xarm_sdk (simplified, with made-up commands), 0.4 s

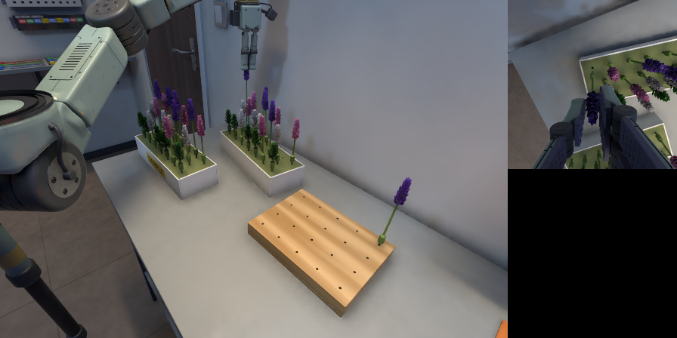R 786 213 289, 0 0 -100, -33 -94 0, 14. Base. Camera 297 -447 461, 51 64 -56, 79 -61 2
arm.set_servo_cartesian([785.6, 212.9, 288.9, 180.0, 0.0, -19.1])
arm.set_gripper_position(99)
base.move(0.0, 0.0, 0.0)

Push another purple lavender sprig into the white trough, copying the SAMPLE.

arm.set_servo_cartesian([787.2, 212.4, 261.8, 180.0, 0.0, -19.1])
arm.set_gripper_position(77)
